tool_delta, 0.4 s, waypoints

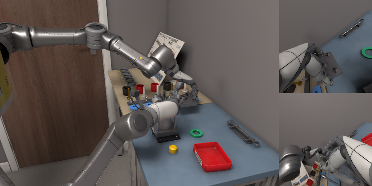R 92 333 703, 5 7 100, 100 0 -5, 34, tips 14 26 134, 26 75 135, 7 76 135, -11 43 71. L 195 426 843, -1 100 0, -97 -1 -24, 86, tips 10 1 135, 24 -102 138, 7 -100 135, -11 -100 131. Base. Camera 500, -1 42 91, 100 2 0

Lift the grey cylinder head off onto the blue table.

R500500500500500500501t500500500i500500500m500500500r500500499 L495494540501500500485t498465499i499512502m500513499r500503500 B500500500
